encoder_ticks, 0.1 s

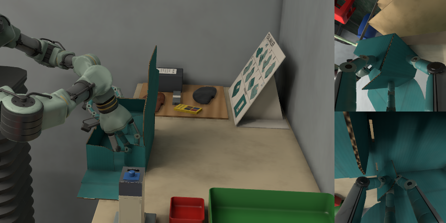R joints 73 35 -78 105 -147 91 161, 568 -108 59, 39 19 -90, 41 84 35, 0, tips 0 -7 141, 3 4 147, -6 3 147. L joints 33 58 -47 122 -119 41 122, 477 138 76, 47 -74 -47, 31 64 -70, 79, tips 0 48 146, 38 -22 146, -46 -23 146. Torso joints 316. Base. Camera 723 -1578 707, -3 94 -34, 100 5 3
2876,2442,1161,3239,371,3087,3880,0,0,-7,141,3,4,147,-6,3,147,2423,2708,1509,3439,691,2510,3442,79,0,48,146,38,-22,146,-46,-23,146,316,0,0,2048

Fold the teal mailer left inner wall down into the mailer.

2863,2437,1156,3224,376,3077,3874,36,0,10,130,-30,-18,113,29,-18,112,2438,2697,1499,3445,664,2545,3456,58,0,41,146,28,-16,145,-29,-17,145,316,0,0,2048
